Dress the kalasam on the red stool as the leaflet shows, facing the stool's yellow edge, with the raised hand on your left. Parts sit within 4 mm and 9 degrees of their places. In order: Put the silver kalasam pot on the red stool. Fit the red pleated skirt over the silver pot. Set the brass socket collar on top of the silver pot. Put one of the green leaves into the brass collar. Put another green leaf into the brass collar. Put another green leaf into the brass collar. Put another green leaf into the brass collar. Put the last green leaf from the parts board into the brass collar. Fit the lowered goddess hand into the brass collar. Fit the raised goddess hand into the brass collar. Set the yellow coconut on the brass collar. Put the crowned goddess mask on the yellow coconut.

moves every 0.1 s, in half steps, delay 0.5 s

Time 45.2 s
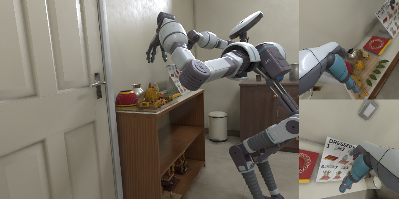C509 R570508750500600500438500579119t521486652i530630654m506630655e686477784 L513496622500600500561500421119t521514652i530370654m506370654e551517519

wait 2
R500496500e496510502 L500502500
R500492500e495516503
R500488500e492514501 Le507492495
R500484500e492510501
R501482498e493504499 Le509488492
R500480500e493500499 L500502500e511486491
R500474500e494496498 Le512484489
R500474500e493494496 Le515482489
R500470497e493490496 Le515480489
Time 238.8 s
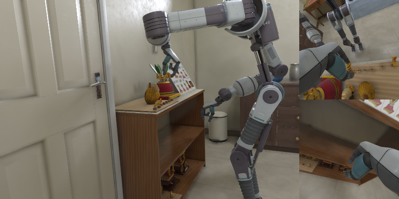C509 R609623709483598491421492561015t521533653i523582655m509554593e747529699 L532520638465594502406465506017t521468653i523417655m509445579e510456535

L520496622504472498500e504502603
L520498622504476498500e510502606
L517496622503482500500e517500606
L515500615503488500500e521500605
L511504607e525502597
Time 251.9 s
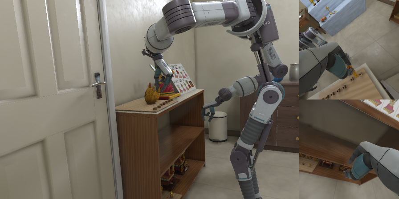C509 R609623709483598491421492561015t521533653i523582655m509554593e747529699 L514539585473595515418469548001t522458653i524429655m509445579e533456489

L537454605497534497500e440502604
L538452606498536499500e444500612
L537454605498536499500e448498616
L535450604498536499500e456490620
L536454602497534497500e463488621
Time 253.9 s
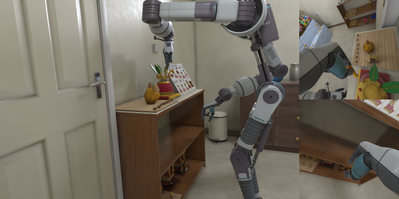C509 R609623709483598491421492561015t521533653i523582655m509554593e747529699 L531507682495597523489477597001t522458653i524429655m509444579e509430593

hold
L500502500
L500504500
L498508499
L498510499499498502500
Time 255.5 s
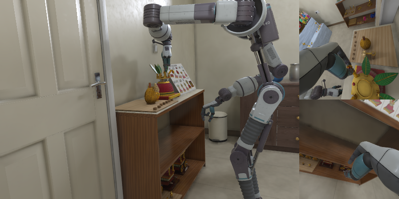C509 R609623709483598491421492561015t521533653i523582655m509554593e747529699 L529513686494597524488476596001t522458653i524429655m509444579e509434596

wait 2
Lt501497499i501503499
Lt500499500i500501500
Lt500501500i500499500
hold
Lt500501500i500499500
Lt500501500
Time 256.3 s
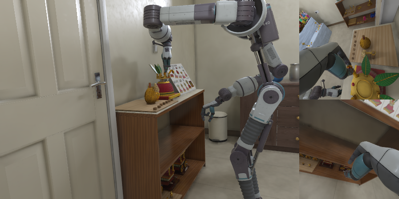C509 R609623709483598491421491561015t521533653i523582655m509554593e747529699 L529515686494597524488476596001t522458653i524429655m509444579e509435596

Lt500505500i499495500
Lt500507500i499491500m500501506
Lt500505500i499492500m500501505
Lm500501509
hold
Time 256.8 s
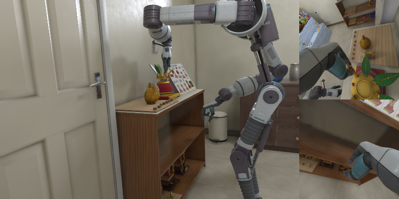C509 R609623709483598491421492561015t521533653i523582655m509554593e747529699 L529515686494597524488476596003t522460653i524427655m509444579e509435596

Lm500499505
L500496500m500500503
L500486497m499500503
L502470491500498500500e501478490
L502448486500494500500m500500502e499466483
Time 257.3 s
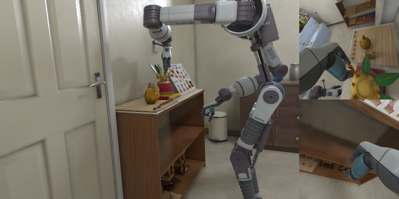C509 R609623709483598491421492561015t521533653i523582655m509554593e747529699 L529515686494597524488476596013t522466653i523418655m509446585e509435596

L498438480498482499500e498466477
L494448474497462497500e496480473
L485458474497442497500e495486469
L479478472495426496500e493498465
L475490471495418496500e491506455
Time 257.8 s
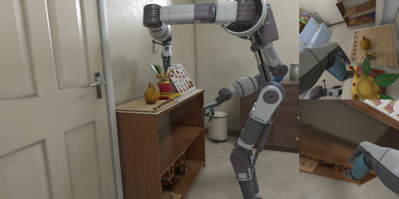C509 R609623709483598491421492561015t521533653i523582655m509554593e747529699 L529512685494597524488476596014t522466653i523418655m508446591e509433595

L472494468497416495500e491506445
L472500465498416493500e489510436
L472500465498416493500e490512428
L472500465500416494500e494510421
L470498467501416493500e497506414
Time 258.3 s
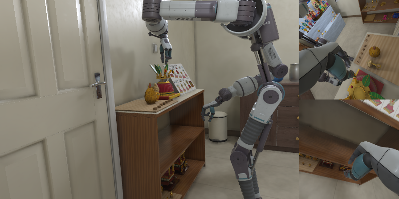C509 R609623708483598491421492561015t521533653i523582655m509554593e747529699 L526500679486597518450478584014t522466653i523418655m509446592e508427587

L470502467501416493500e500506411
L472508468502418494500e503508408
L473510469504418495500e507504406
L475518471504416495500e511506404
L477528472505416497500e514508407
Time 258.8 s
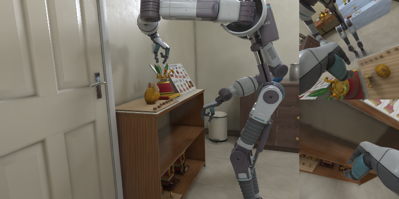C509 R609623709483598491421491561015t521533653i523582655m509554593e747529699 L519499669482598502404482524014t522466653i523418655m509446592e506429570

L478532476507416498500e518504408
L478536476507416498500e522500413
L481536476507416498500e523492420
L483534477508420499500e523488430
L484532479507428501500e520486446
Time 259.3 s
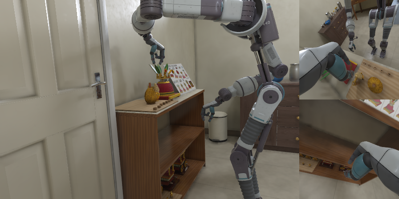C509 R609623709483598491421492561015t521533653i523582655m509554593e747529699 L512501661489599492415487449014t522466653i523418655m509446592e507430546

L484528481506434502500
L486526483506436502500
L486528483506436502500e511536462
L484528481505436504500e509564465
L484530479503434505500e505558475
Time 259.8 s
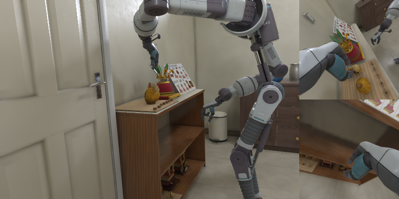C509 R609623709483598491421492561015t521533653i523582655m509554593e747529699 L507510654499600491475491404014t522466653i523418655m509446592e512429526

L484528479503432505500e503540490
L486532480503428505500e497534503
L484530481502426507500e491530516
L489528485502438507500e489528525
L491516489500456506500e490518521
